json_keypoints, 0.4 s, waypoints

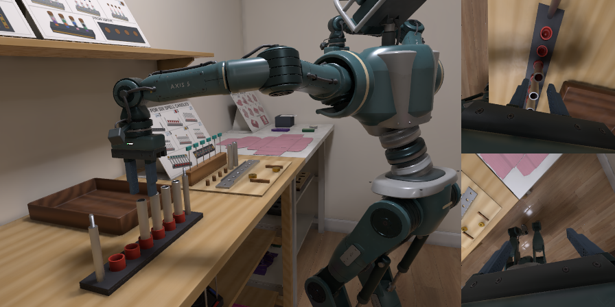R 361 -208 343, 0 0 -100, 0 -100 0, 110. L 159 752 143, -1 1 -100, 87 49 0, 38. Base. Camera -528 1016 377, 78 -58 -23, -60 -80 -5
{"right": {"points": [360.8, -207.8, 463.1, 361.0, -142.8, 343.1, 361.0, -272.8, 343.1]}, "left": {"points": [160.0, 750.9, 262.7, 184.5, 766.0, 142.7, 134.1, 738.0, 142.7]}, "base": [0.0, 0.0, 0.000]}

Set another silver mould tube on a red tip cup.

{"right": {"points": [361.0, -207.9, 463.0, 361.1, -142.8, 343.1, 361.1, -272.8, 343.0]}, "left": {"points": [243.9, 633.8, 286.7, 268.3, 648.6, 166.6, 217.8, 620.6, 166.8]}, "base": [0.0, -0.1, 0.000]}
